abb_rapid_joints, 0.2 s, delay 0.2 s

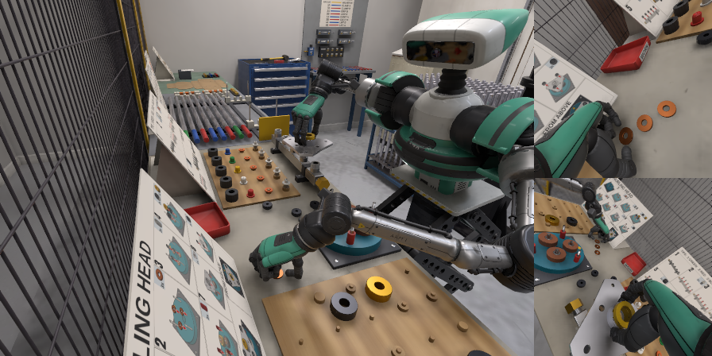R joints 112 78 -78 139 86 -73 38, 406 -167 155, 0 1 -100, 90 44 0, 39, tips 15 19 124, 23 73 125, 7 74 125, -10 43 55, -22 42 51. L joints 68 43 -53 86 63 -64 3, 637 181 -7, 0 0 -100, -86 50 0, 23, tips 17 -20 107, 16 -73 108, 6 -43 73, -10 -41 64, -22 -41 57. Torso joints 192. Base. Camera 805 591 480, -29 -83 -48, -95 32 1
T_ROB_R: MoveAbsJ [111.6,77.7,-78.2,139.1,86.1,-72.7,38.5], vmax, fine, tool0;
T_ROB_R: g_MoveTo 39.4;
T_ROB_R: Set_thumb [15.2,19.2,124.1];
T_ROB_R: Set_index [23.3,73.3,125.0];
T_ROB_R: Set_middle [7.1,74.0,125.3];
T_ROB_R: Set_ring [-10.0,43.4,55.4];
T_ROB_R: Set_little [-21.9,41.9,50.8];
T_ROB_L: MoveAbsJ [68.2,42.7,-52.6,86.2,63.2,-64.0,3.1], vmax, fine, tool0;
T_ROB_L: g_MoveTo 23.2;
T_ROB_L: Set_thumb [16.7,-20.2,106.7];
T_ROB_L: Set_index [16.5,-73.4,107.7];
T_ROB_L: Set_middle [6.3,-43.4,72.9];
T_ROB_L: Set_ring [-10.0,-40.9,63.5];
T_ROB_L: Set_little [-21.6,-40.8,56.7];
Set_torso [191.6];
Set_base [0.0,0.0,0.0];

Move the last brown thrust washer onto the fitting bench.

T_ROB_R: MoveAbsJ [111.7,77.7,-78.1,139.1,86.2,-72.8,38.5], vmax, fine, tool0;
T_ROB_R: g_MoveTo 24.3;
T_ROB_R: Set_thumb [18.5,51.3,114.0];
T_ROB_R: Set_index [21.5,54.4,120.0];
T_ROB_R: Set_middle [6.5,58.3,120.3];
T_ROB_R: Set_ring [-10.1,43.7,55.2];
T_ROB_R: Set_little [-21.5,41.9,50.8];
T_ROB_L: MoveAbsJ [68.6,42.9,-52.4,86.7,63.4,-64.7,3.4], vmax, fine, tool0;
T_ROB_L: g_MoveTo 23.5;
T_ROB_L: Set_thumb [16.7,-19.7,107.1];
T_ROB_L: Set_index [16.4,-73.5,107.6];
T_ROB_L: Set_middle [6.3,-43.5,74.2];
T_ROB_L: Set_ring [-9.9,-40.5,66.2];
T_ROB_L: Set_little [-20.8,-39.0,59.5];
Set_base [-0.1,-0.1,0.0];
